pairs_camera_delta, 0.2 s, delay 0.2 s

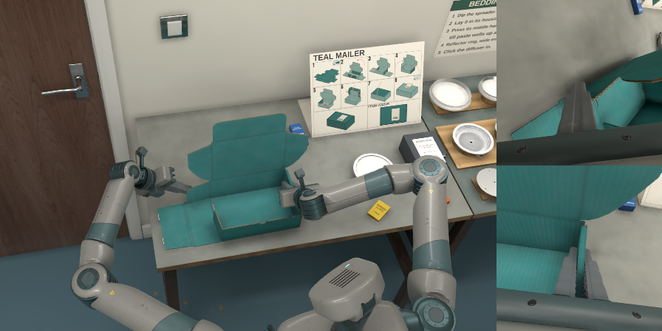R 128 63 1974, -22 -20 96, 97 -16 19, 9. L -194 78 1932, 62 21 76, 76 -39 -51, 0. Base. Camera 1623, 5 -62 -78

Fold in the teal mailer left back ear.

R: position x=+0 y=+0 z=+1 rotation rx=-0.2 ry=+0.0 rz=+0.1 grip=-4 | L: position x=+84 y=+49 z=-33 rotation rx=-1.0 ry=-0.5 rz=-2.0 | base forward=+0 left=+0 turn_left=+0.0
